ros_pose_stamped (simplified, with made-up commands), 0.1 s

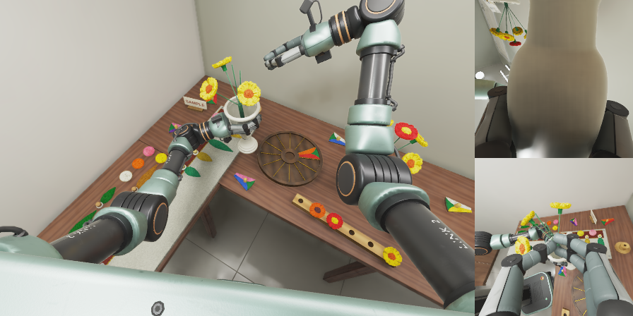R 628 -14 487, 7 81 -58, 93 -27 -27, 0, tips 0 -4 140, 12 7 143, -12 8 143. L 632 12 308, 33 -90 27, 94 34 -1, 42, tips 0 34 143, 12 -22 143, -12 -29 144. Base. Camera 126 8 823, 54 6 -84, 12 -99 0
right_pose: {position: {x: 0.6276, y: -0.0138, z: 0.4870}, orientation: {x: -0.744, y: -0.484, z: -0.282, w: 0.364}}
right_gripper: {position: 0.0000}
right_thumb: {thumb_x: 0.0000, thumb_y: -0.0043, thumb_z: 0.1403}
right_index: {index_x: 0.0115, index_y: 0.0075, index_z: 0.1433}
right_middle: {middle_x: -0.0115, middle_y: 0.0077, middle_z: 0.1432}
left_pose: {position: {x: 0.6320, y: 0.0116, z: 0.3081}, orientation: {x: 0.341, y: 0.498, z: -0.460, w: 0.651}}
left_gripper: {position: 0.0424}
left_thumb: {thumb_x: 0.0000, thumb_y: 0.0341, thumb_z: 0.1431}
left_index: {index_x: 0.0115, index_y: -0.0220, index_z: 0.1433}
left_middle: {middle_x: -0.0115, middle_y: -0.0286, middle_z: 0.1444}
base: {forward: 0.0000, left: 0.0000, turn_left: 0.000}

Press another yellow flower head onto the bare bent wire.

right_pose: {position: {x: 0.6182, y: -0.0105, z: 0.4913}, orientation: {x: -0.689, y: -0.541, z: -0.302, w: 0.376}}
right_gripper: {position: 0.0151}
right_thumb: {thumb_x: 0.0000, thumb_y: -0.0166, thumb_z: 0.1455}
right_index: {index_x: 0.0115, index_y: 0.0154, index_z: 0.1462}
right_middle: {middle_x: -0.0115, middle_y: 0.0158, middle_z: 0.1462}
left_pose: {position: {x: 0.6093, y: 0.0107, z: 0.3188}, orientation: {x: 0.372, y: 0.466, z: -0.507, w: 0.623}}
left_gripper: {position: 0.0277}
left_thumb: {thumb_x: 0.0000, thumb_y: 0.0029, thumb_z: 0.1337}
left_index: {index_x: 0.0115, index_y: -0.0057, index_z: 0.1390}
left_middle: {middle_x: -0.0115, middle_y: -0.0045, middle_z: 0.1382}
